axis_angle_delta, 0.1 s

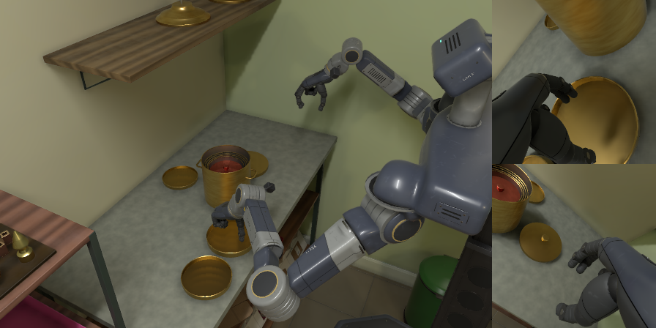R 544 -269 288, 0 1 -100, 97 25 0, 54, tips 15 12 125, 24 81 125, 6 81 125, -10 40 66, -21 39 59. L 543 192 48, -3 0 -100, -98 19 3, 80, tips 14 1 124, 24 -94 125, 7 -94 125, -10 -40 66, -21 -39 60. Base. Camera -68 898 970, 50 -64 -58, -80 -61 -1

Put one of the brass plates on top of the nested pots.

right position: 0.0 0.0 0.0; gripper: 5.4; thumb: 0.0 0.0 0.0; index: 0.0 0.0 0.0; middle: 0.0 0.1 0.0; ring: 0.0 0.0 0.0; little: 0.0 0.0 0.0
left position: 0.0 0.0 -0.6; rotation: 1.00 0.05 0.02 0.2; gripper: 7.9; thumb: 0.0 0.0 0.0; index: 0.0 0.1 0.0; middle: 0.0 0.0 0.0; ring: 0.0 0.0 0.0; little: 0.0 0.0 -0.1
base: 0.0 0.0 0.0
